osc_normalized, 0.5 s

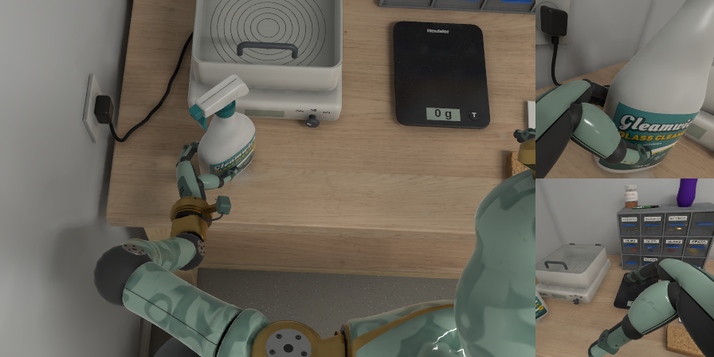R 356 -124 287, 10 75 -66, 99 -13 -1, 81, tips 13 -10 103, 18 89 104, 3 90 105. L 453 292 53, 66 -59 -47, -67 -74 0, 51, tips 13 -8 105, 18 -72 105, 3 -72 105. Camera -28 224 1155, 38 -1 -93, 4 -100 3

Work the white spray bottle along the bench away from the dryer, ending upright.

[0.002, 0.002, 0.000, 0.000, 0.000, 0.000, -1.00, 0.000, 0.000, 0.000, 0.000, 0.000, 0.000, 0.000, 0.000, 0.000, 0.004, -0.002, 0.000, 0.000, 0.000, 0.000, -0.52, -0.008, 0.140, 0.012, 0.001, -0.093, 0.004, -0.001, -0.082, 0.008]
